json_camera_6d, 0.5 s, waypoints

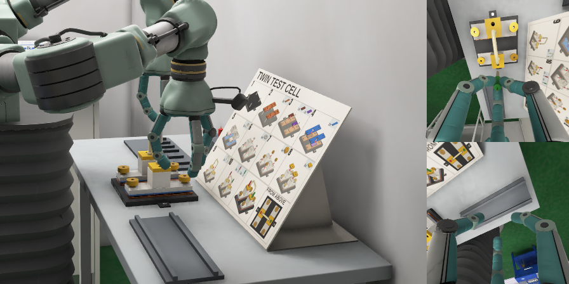R -47 36 1233, -3 96 27, -64 18 -74, 55, tips 0 -36 146, 31 18 147, -31 17 147. L -109 -55 1488, -4 96 27, 73 -16 66, 9, tips 0 12 146, 11 -6 146, -11 -7 146. Base. Camera 535, 4 -96 -27
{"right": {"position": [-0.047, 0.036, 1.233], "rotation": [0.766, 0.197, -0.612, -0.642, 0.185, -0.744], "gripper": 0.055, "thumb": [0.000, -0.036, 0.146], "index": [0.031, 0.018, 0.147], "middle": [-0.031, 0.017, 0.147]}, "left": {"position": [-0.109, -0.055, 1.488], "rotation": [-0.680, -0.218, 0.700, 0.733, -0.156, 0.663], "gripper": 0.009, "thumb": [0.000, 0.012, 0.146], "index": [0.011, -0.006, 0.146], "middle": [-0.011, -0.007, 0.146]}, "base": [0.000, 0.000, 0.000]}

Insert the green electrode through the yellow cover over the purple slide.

{"right": {"position": [-0.047, 0.036, 1.234], "rotation": [0.766, 0.197, -0.612, -0.642, 0.185, -0.744], "gripper": 0.055, "thumb": [0.000, -0.036, 0.147], "index": [0.030, 0.017, 0.147], "middle": [-0.030, 0.017, 0.147]}, "left": {"position": [-0.111, -0.013, 1.500], "rotation": [-0.680, -0.215, 0.701, 0.733, -0.154, 0.663], "gripper": 0.000, "thumb": [0.000, 0.003, 0.142], "index": [0.000, 0.002, 0.140], "middle": [0.000, -0.001, 0.140]}, "base": [0.000, 0.000, 0.000]}
